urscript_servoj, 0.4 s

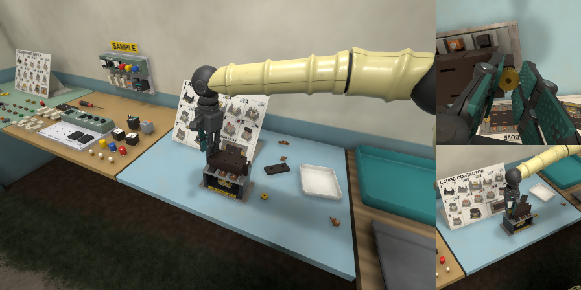R joints 114 8 77 96 -67 -79 -63, 638 209 160, 1 0 -100, 55 84 0, 21. Torso joints 565. Base. Camera 134 25 578, 76 23 -60, 29 -96 0
servoj([1.9974, 0.1356, 1.3434, 1.6801, -1.1737, -1.3762, -1.1049])
rq_move(207)
set_torso([0.565])
set_base([0.000, 0.000, 0.0000])

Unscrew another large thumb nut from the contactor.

servoj([1.9112, 0.1497, 1.4353, 1.6760, -1.2466, -1.4635, -1.9248])
rq_move(220)
set_torso([0.566])
set_base([0.000, 0.000, -0.0001])
